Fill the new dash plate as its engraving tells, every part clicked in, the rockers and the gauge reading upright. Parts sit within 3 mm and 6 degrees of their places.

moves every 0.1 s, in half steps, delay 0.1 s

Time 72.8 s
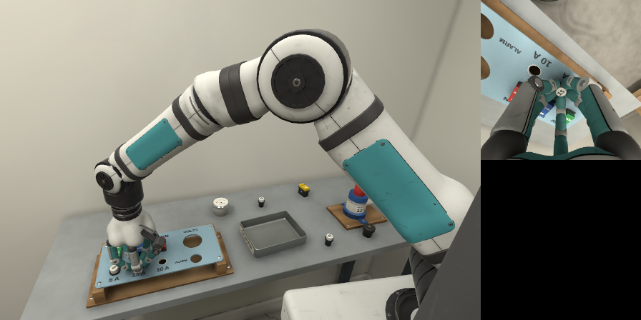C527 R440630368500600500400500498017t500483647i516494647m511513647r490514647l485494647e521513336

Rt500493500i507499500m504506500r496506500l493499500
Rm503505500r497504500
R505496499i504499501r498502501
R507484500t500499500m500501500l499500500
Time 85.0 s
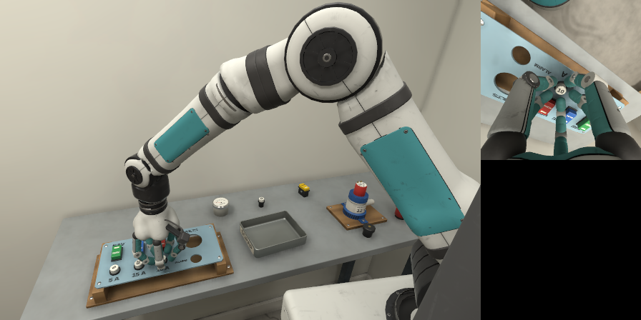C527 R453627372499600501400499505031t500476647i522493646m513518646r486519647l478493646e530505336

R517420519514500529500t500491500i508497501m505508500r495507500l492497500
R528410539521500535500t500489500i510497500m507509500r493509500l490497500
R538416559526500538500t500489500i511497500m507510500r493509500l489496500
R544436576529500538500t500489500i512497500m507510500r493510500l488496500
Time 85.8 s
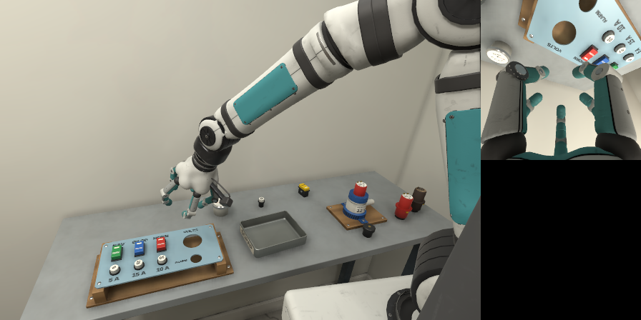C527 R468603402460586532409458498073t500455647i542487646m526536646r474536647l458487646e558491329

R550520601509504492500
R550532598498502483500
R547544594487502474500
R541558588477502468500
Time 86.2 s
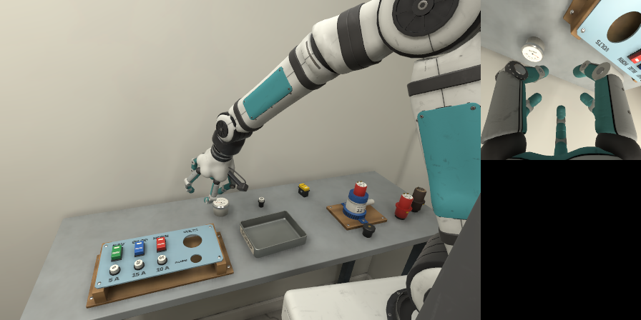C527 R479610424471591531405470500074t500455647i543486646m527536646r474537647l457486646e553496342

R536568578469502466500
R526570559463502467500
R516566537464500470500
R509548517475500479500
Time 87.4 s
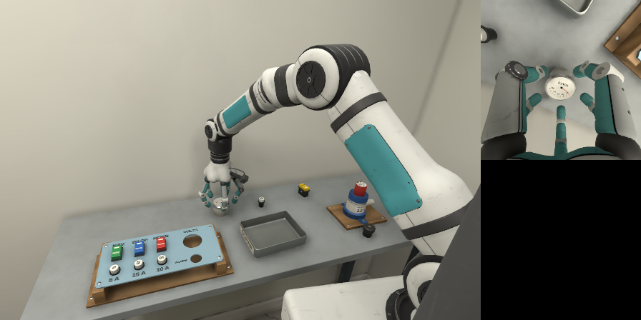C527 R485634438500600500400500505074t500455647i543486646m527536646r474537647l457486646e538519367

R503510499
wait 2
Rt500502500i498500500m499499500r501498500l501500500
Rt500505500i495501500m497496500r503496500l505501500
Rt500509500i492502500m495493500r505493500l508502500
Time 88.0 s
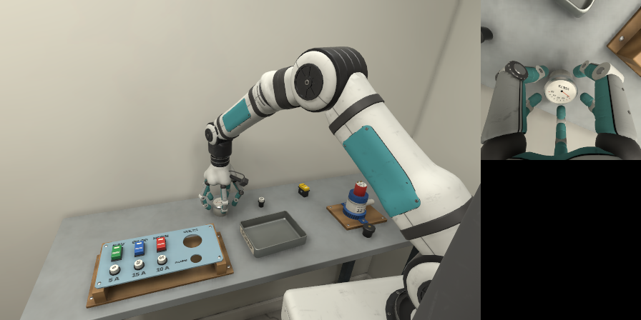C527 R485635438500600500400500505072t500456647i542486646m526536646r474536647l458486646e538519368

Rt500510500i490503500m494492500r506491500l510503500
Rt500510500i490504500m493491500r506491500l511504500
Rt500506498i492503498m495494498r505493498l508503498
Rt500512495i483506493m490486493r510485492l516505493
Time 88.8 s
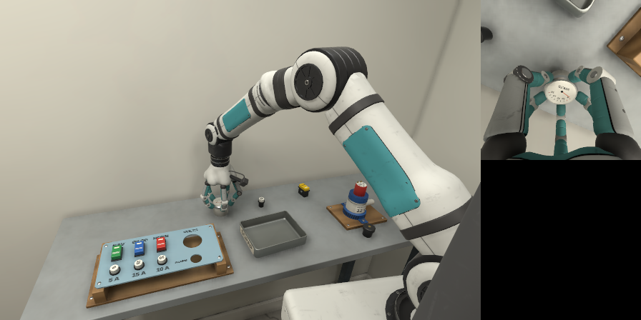C527 R485635438500600500400500505051t500467646i532489646m520527646r480528646l468489645e538519368

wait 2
R502484497
R501466494503502502500
R496440479515502511500
R491420460526504519500
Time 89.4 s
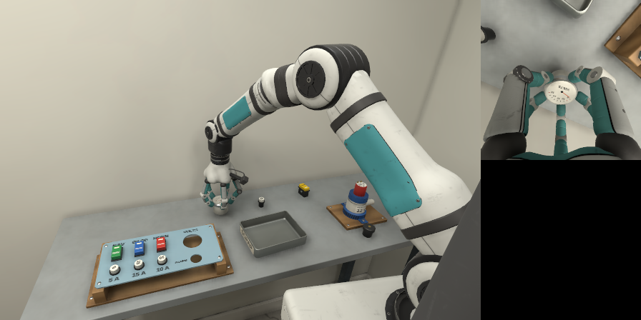C527 R485631437498600502400498506051t500467646i532490646m520527646r480528646l468489645e540514363

R483418433531506527500
R476432410527508529500
R471454398514510524500
R467472393501510514500
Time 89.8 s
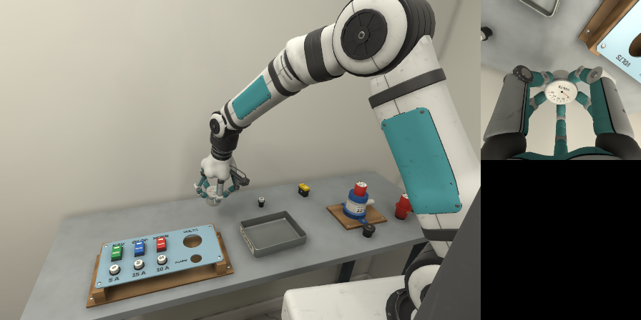C527 R480615422479595523403477508051t500467646i532490646m520527646r480528646l468489645e551497342

R462492393487510499500
R463506396475510488500
R469520410470510476500
R474528432470508469500
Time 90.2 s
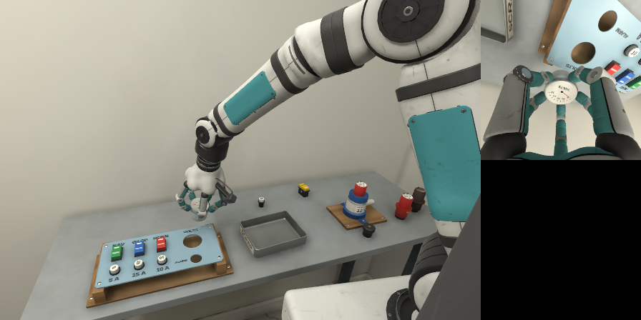C527 R472614398484598514404481519051t500467646i532490646m520527646r480528646l468489645e547497337

R486530460477506475500
R496524484487504486500
R501512494494502494500
hold
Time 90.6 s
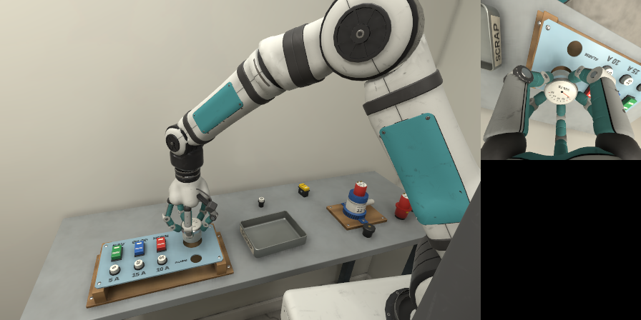C527 R469620390500600501403500524051t500467646i532490646m520527646r480528646l468489645e539502341

hold
hold
R500502500
R500506500
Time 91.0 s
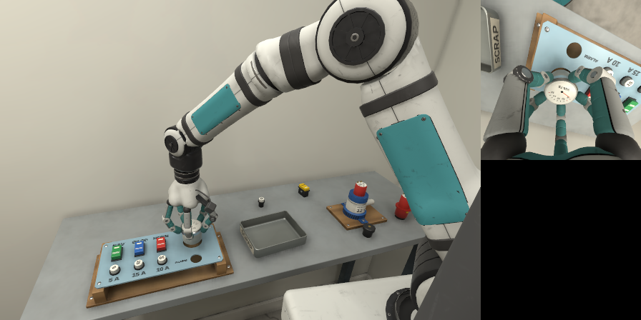C527 R469621390500600500403500524051t500467646i532490646m520527646r480528646l468489645e539502341

R503508499
R503508499
R504508498
R502506497
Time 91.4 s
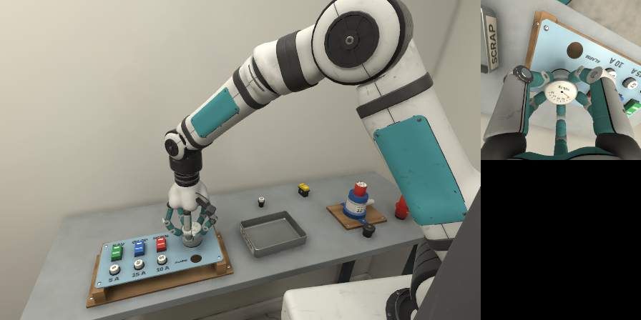C527 R469623390500600500403500524051t500467646i532490646m520527646r480528646l468489645e538503342

hold
R503500499
R503498499
hold
R501500498
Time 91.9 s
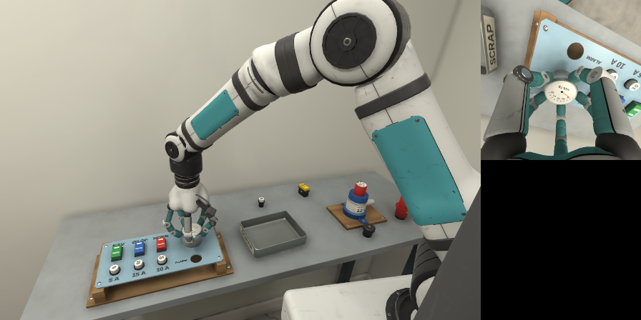C527 R469624390500600500403500524051t500467646i532490646m520527646r480528646l468489645e538503342

R503512499
R504524498
R504526498
R504520498t500514494i480506490m487483490r513482490l519508491
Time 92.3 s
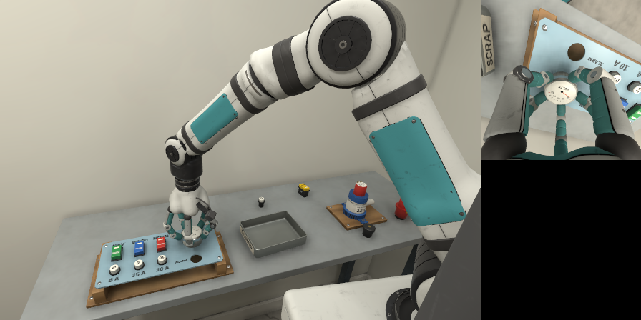C527 R469628390500600500403500524051t500467646i532490646m520527646r480528646l468489645e536504343

R503510499t500505499i493502498m495494498r505493498l507503498
R503502499t500499500i500500501m500500501r500500501l500500501
Ri501500500m500501500r500501500l499500500
Rt500500499
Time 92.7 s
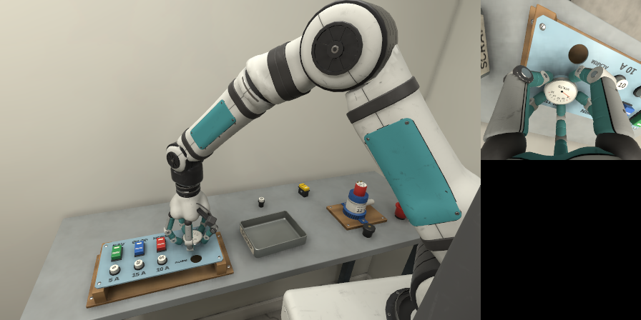C527 R469630390500600500403500524055t500465646i534489647m521528647r479529647l467489647e535505343

Rt500500499i500500499m500500499r500500499l500500499
Rt500498499i502499499m501502499r498502499l498499499
Rt500494500i505498500m503504500r496505500l495498500
Rt500494501i506498500m504505500r496505500l494498500
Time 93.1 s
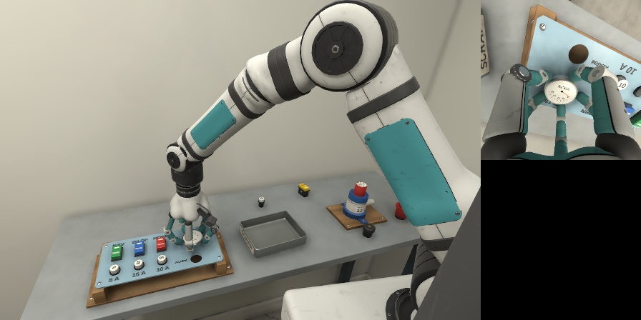C527 R469630390500600500403500524060t500462645i536488646m522531646r478531646l464488646e535505343

Rt500496501i504499501m502504501l496499501
Rm501502501
Rr500500501
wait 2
R501498498
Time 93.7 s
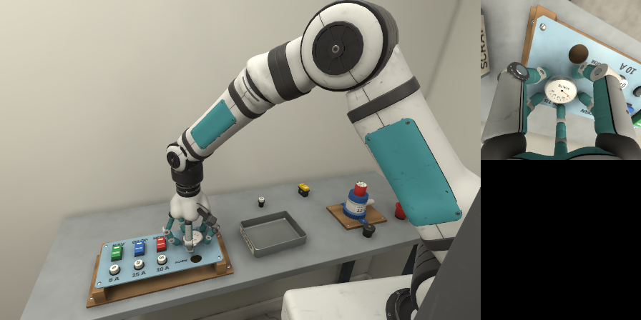C527 R469630390500600500403500524068t500458646i540487647m525534647r475534647l460487647e535505343

Rt500501500i498501500m499499500r501498500l501501500
Rt500505500i495502500m497495500r503495500l505502500
Rt500508500i492503500m495493500r505493500l508503500
Rt500510500i490503500m493491500r506491500l510503500
Rt500511500i489503500m493490500r507491500l511503500
R504498498t500506497i490503496m494492496r506492496l509503496
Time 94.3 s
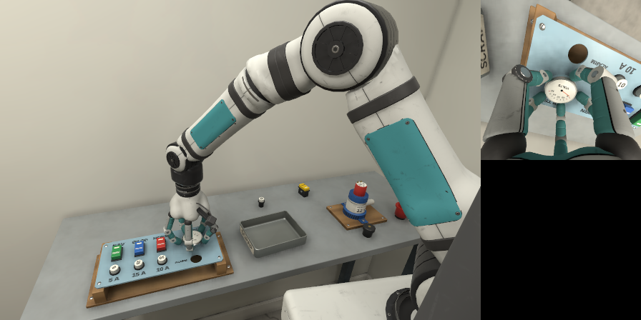C527 R469630390500600500403500524054t500465647i533489647m521528648r479529648l466489647e535505343

Rt500521489i471509483m482475483r519475483l529509483
Rt500533479i456514466m472462465r528462465l544514466
Rt500536476i453515461m470460461r530459461l547515462
R503502499t500536477i454515463m471461463r529460462
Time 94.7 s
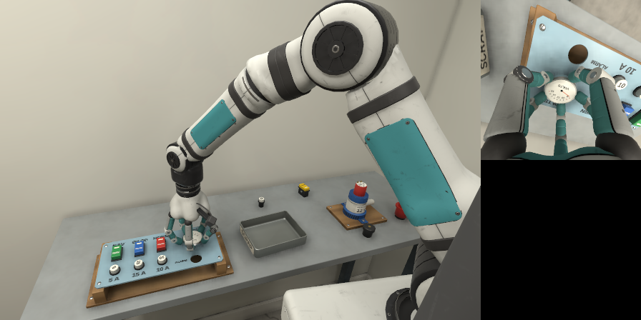C527 R469630390500600500403500524050t500467646i531490646m520527646r481527646l468489646e535505343

R503510499t500535478
R501516498l546516464
R501520498r528460463
R503520499
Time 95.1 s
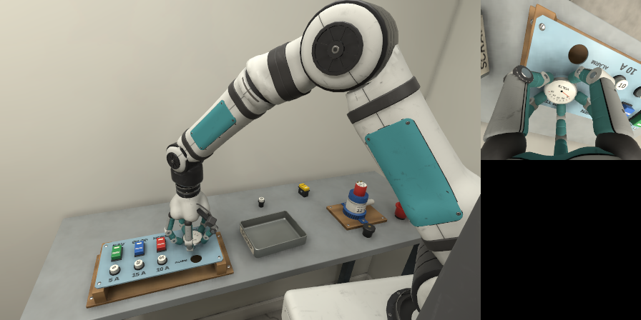C527 R469631390500600501403500525050t500467645i531490645m519526646r481527646l468489646e535505344

R503518499
R503508499
R503496499
R503490499
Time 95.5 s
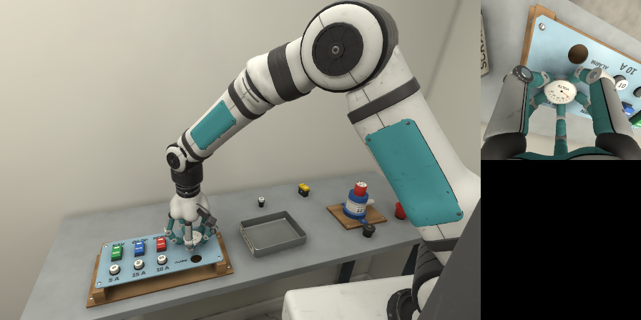C527 R469630390500600500403500524050t500467645i531490645m519526646r481527646l468489646e535505343

R503488499
hold
hold
Rm473462465r530461462l544518464
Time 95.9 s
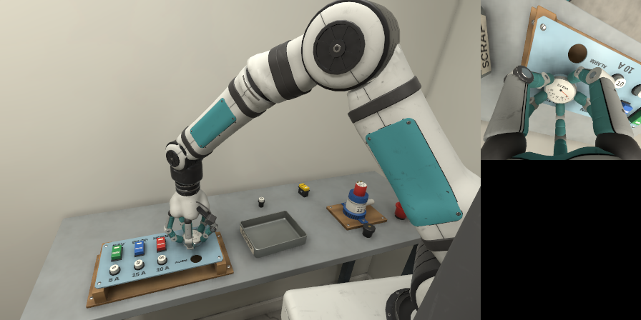C527 R469629390500600500403500524048t500469644i531490645m518526645r480526646l470488645e535505343

hold
R503496499t500530481r530462463
Rt500510494i457518465r527464466
R509498496t500494507m472468467r526467468
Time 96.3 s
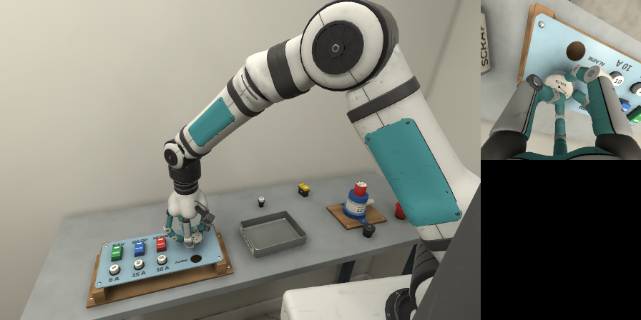C527 R468629391500600500403500524019t500500626i528484645m519519643r483520643l471484646e535505343

Rt500493508i457521464l543523463
Rt500496503
Rt500499500i459520467m474471471r525470471l541523466
R504498498500500500500t500482513i494507502m496501504r503500504l507509501
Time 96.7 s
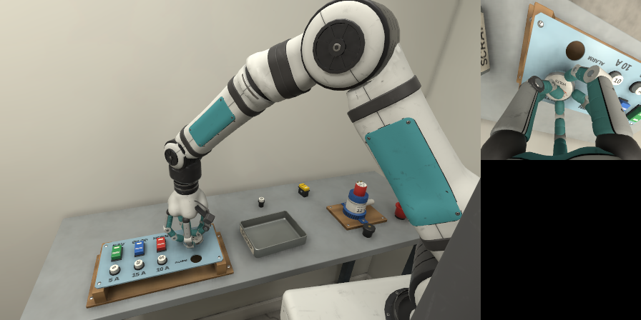C527 R468628390500600501403499525023t500495633i528484645m519519643r482520643l471484646e536504343

Ri493508501m496502504r504500504l508511500
Ri492509501m495502504r504500504l510510500
Rt500494503i492510499m495500501l510509498
R500504500t500496502i491509498l511509497
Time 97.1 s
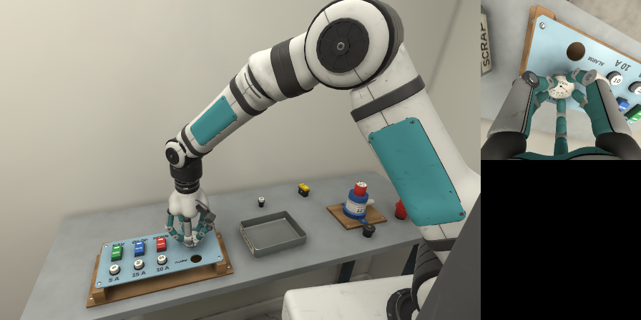C527 R469628390500600501403499525037t500477646i528489649m517522649r484523649l472489649e536504343

Ri490509496m494498499r503496498l511509495
Rt500497501r504495498l512509495
Rt500493501i493508495m497500498r501498497l509508494
Rt500488501i496506494m499503497r499501497l505507494
Rt500484500i501505494m502507497r496505496l501506493
Rt500483501i505503495m506510498r493509498l496504495
